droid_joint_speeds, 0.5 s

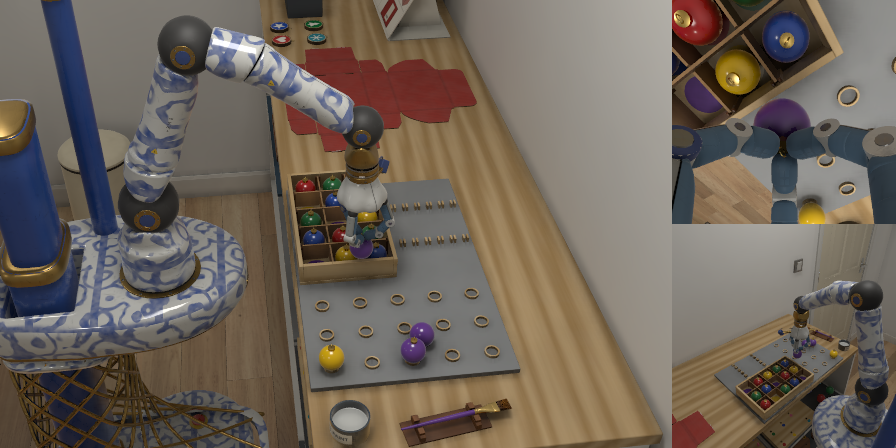R joints 1 12 -9 112 2 56 54, 455 -57 131, 1 -1 -100, 44 -90 1, 6, tips 0 -12 133, 9 5 133, -9 5 133. Torso joints 499. Base. Camera 254 -1313 1191, 9 77 -63, 99 -12 0

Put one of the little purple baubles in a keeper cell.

[-0.16, -0.35, 0.09, 0.50, -0.07, -0.12, 0.27, 1.00, 0.000, 0.000, 0.000, 0.000, 0.000, 0.000, 0.000, 0.000, 0.000, 0.000, 0.000, 0.000, 0.000]
